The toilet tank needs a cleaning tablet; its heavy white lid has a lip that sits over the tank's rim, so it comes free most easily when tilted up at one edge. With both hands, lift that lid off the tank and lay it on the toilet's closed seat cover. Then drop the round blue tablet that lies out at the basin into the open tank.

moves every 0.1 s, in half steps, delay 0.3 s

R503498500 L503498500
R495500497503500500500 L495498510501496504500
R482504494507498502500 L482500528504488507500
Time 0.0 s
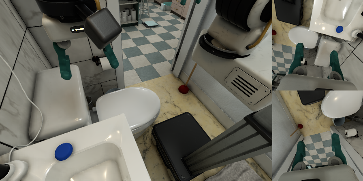C550 R567543425500600500408500461072e624454386 L482540299500600500408500461072e546449325

R464510489511496504500 L467504547506478513500
R450514485514496507500 L454508560509472516500
R441516480513496510500 L448508568510468518500
R436518478513496512500 L449506570511466519500
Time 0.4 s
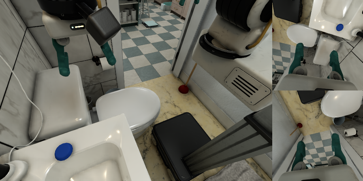C550 R564544425499600503408501460072e623454386 L480540303497600501410498456072e546449326

R435516474512498514500 L452506570513466521500
R437516473510498515500 L455506568514466519500
R436514471509498516500 L457504566516466518500
R436514468506498519500 L457502563516466518500
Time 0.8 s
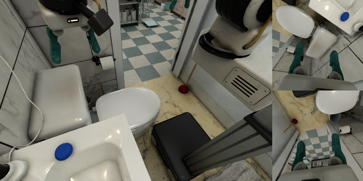C550 R552548421493599512409499458072e618456386 L469542316484599506423491437072e543450327

R436512465504498520500 L460502561516468518500
R437512464503498519500 L461502560517468517500
R439512463501498520500 L465500557517468517500
R438512461500500521500 L466498556518466518500
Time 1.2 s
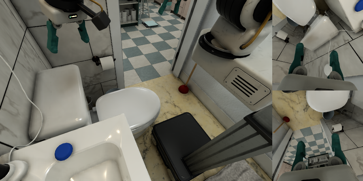C550 R539551414482597516410491457072e612459385 L460544329471595510441490420072e541451329

R441510459498500523500 L469498553520468517500
R441510456495500522500 L471500552520468517500
R441508456495498522500 L472498548519468516500
R444508456494498521500 L473498545520468514500
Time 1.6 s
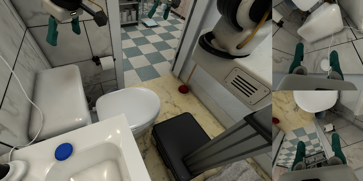C550 R526554407470594517412480456072e607462383 L452544340457590512461494408072e538452332

R444506456493500522500 L474496543522468516500
R447508456493500522500 L477496538520470517500
R448506455491500523500 L479496537520470517500
R451504455491500523500 L481496533522470516500
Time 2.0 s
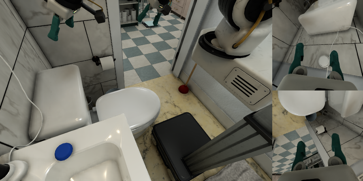C550 R514556398457589513417466457072e602465381 L445545350446583513483504402072e536453335

R454502455490500522500 L482496531522470516500
R455502454490498522500 L484498530522470516500
R455500454488498523500 L484496527523470517500
R455500454487498522500 L487496525523470517500
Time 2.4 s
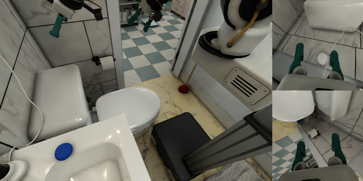C550 R503557389444583508423451459072e597469379 L440544357435575511503517402072e534454340

R458498454487500522500 L489496520523472517500
R461500455487500522500 L490496519523472517500
R462498456487498522500 L490496516523472517500
R465496456487498522500 L493496516523472517500
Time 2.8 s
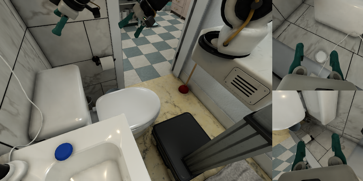C550 R494558380433574501431438463072e593473378 L437544362425565507520533408072e532456345

R466494458487498522500 L495496512523474517500
R468494456487498519500 L498496510523474517500
R468492456486496520500 L500498506524474519500
R469492455486496520500 L500498506525474520500
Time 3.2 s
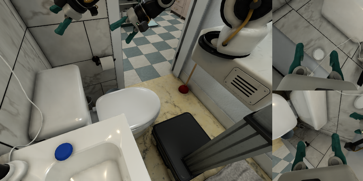C550 R486558371423564494441426469072e590478377 L434544366417555501532550419072e530458348

R473492457486496520500 L501498504525474520500
R475490456486496520500 L503496503524476519500
R476488457487496522500e486530499 L507498499523476520500
R479486457487496522500 L507498496524476522500
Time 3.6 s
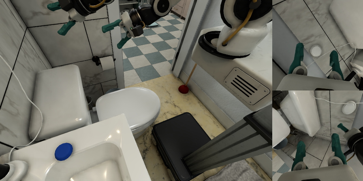C550 R479557362416552487452416476072e587483378 L434544367411544494538567436072e527460350

R481484456486494520500 L510500494525478523500
R483484456486494520500 L510498494524478524500
R483482456489492520500 L515498493524478524500
R488482455489492520500 L516498494524478524500
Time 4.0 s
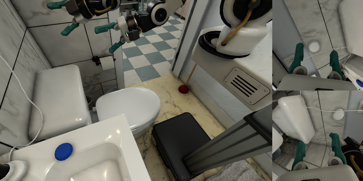C550 R474555354410539480464408483072e584489378 L434544367407533485536581454072e525463353

R488480455487492522500 L519500492524480524500
R491478455487490522500 L521500490523482527500
R493476456489490520500 L524498488523482527500
R496476456489490520500 L525500489523484527500
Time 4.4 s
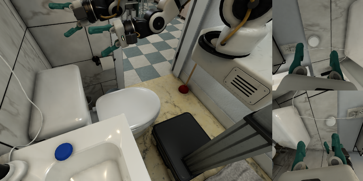C550 R471553346407526473476404489072e582495379 L436544366405522477528591471072e522466356

R499474456491488521500 L526500491522486526500
R500476460493488519500 L526500491519488526500
R502480472495492515500 L519498492514492519500
R503490485 L512498495
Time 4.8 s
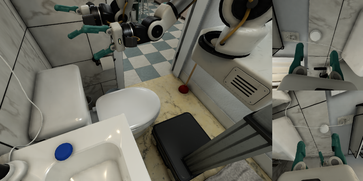C550 R468548336407509465492400497072e580501379 L441545364406508467511599492072e520470359

L506498498501498504500
hold
hold
hold
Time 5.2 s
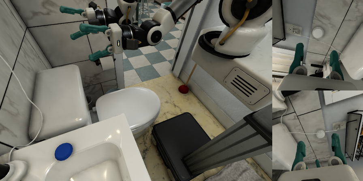C550 R468545331408500460500400500072e579505377 L444545363407500463500600500072e519473361

hold
R506496498 L503496497
L503494497
hold
R504496499
hold
